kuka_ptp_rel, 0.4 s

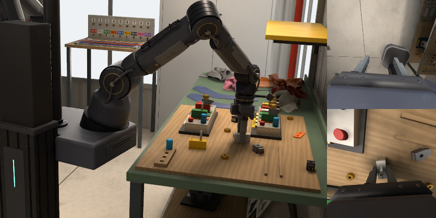R joints 80 32 43 96 -46 53 41, 329 -545 38, 0 0 -100, -86 -51 0, 25. L joints 26 2 7 115 -23 58 3, 336 359 168, 0 1 -100, 18 -98 -1, 70. Torso joints 540. Base. Camera -1213 -973 562, 87 42 -27, 44 -90 4

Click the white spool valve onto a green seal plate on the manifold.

R: PTP_REL {A1 0.28, A2 -1.18, A3 0.59, A4 -0.09, A5 1.14, A6 0.94, A7 -0.69}
R: GRIP(0.0)
